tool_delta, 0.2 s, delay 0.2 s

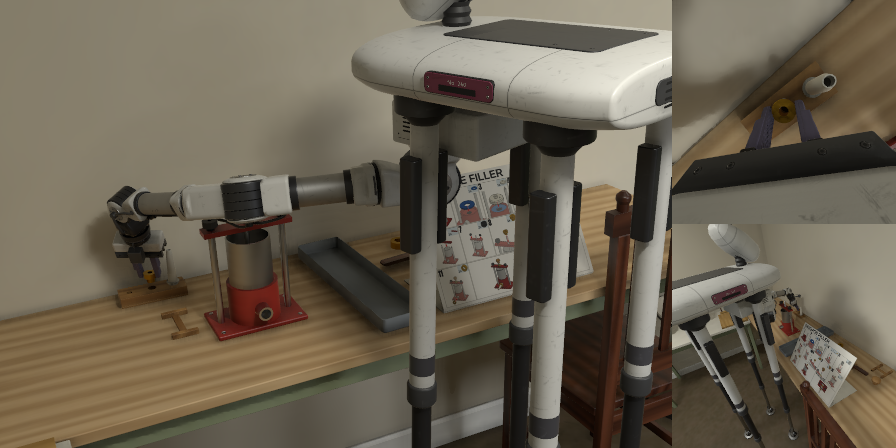R -494 825 1768, 2 93 38, 100 1 -7, 31. Base. Camera 894, -2 38 93, 100 5 0

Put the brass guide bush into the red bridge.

R504500490500500500489
